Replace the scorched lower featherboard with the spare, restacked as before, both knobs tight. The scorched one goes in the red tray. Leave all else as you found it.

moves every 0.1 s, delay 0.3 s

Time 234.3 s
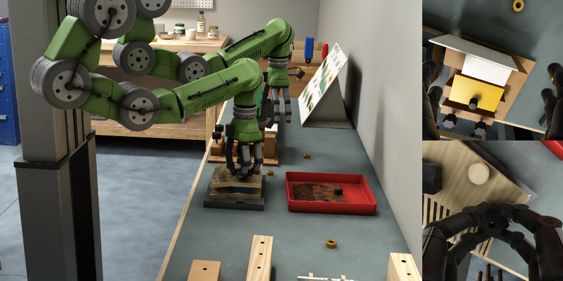C519 R521638583499600499544500410005t520491644i518512645m482512645r482488644e456584543 L552623673500600500520500402126t518574647i518426647m482426647r482574647e483583645

R499498500500556500500t498504498i500490496m500489495r500510496
R500499500500556500500t498503499i500492497m500491496r500508497
R500499500500556500500t498502499i500494497m500492497r500507497
R499499500500556500500i500494498m500492497r500506498
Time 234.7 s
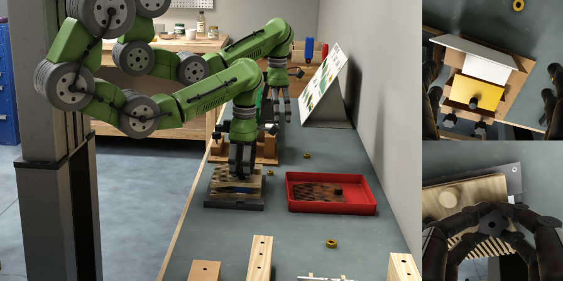C519 R521638583499600500463500407006t520490645i518512645m482512645r482488645e456589543 L552623673500600500520500402126t518574647i518426647m482426647r482574647e483583645

R500499500500556500500t499502499m500493497r500506498
R500499500500556500500t499502499
R500499500500557500500m500492497
R500499500500556500500
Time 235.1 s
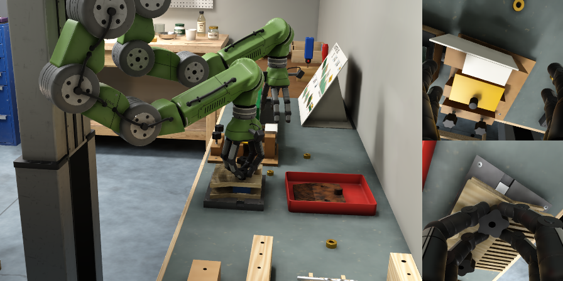C519 R521638583499600500406500465008t520489645i518513645m482513646r482487645e457593544 L551623674500600500520500402126t518574647i518426647m482426647r482574647e483583645

R499499499500556500500
R499499499499556500500e502503501
R500499499499556500500e501499501
R499499499500555500500
